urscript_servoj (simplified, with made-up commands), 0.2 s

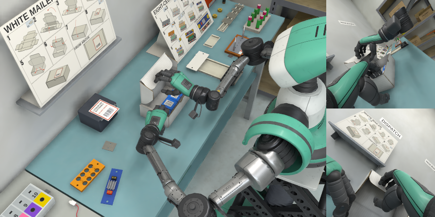R joints 70 25 -90 113 -31 -89 90, 548 22 1004, 84 -1 -54, 54 0 84, 40, tips 15 23 124, 21 75 124, 4 79 125, -12 71 121, -28 73 109. L joints 56 64 -63 103 135 -40 -73, 480 118 915, 13 -50 -86, -23 83 -51, 59, tips 15 -10 124, 21 -84 125, 4 -84 125, -13 -85 122, -27 -83 111. Torso joints 246. Base. Camera 10 925 2062, 33 -57 -75, -87 -50 -1
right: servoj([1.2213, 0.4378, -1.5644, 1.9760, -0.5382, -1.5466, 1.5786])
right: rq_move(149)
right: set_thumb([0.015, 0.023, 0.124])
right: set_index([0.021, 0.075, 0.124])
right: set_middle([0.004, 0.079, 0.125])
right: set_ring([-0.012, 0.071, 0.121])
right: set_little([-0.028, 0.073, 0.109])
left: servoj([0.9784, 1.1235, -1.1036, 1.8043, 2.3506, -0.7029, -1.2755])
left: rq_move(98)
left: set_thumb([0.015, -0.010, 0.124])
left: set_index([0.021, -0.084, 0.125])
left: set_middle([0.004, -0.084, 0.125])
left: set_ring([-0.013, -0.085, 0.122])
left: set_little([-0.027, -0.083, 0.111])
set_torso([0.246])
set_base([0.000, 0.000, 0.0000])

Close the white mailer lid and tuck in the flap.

right: servoj([1.2213, 0.4351, -1.5602, 1.9644, -0.5175, -1.5384, 1.5802])
right: rq_move(168)
right: set_thumb([0.015, 0.023, 0.125])
right: set_index([0.021, 0.070, 0.125])
right: set_middle([0.004, 0.071, 0.125])
left: servoj([0.9859, 1.1157, -1.1188, 1.7935, 2.3303, -0.7088, -1.2589])
left: rq_move(137)
left: set_thumb([0.015, -0.009, 0.124])
left: set_middle([0.003, -0.075, 0.124])
left: set_ring([-0.013, -0.086, 0.122])
left: set_little([-0.027, -0.087, 0.109])
set_base([0.000, 0.000, -0.0001])
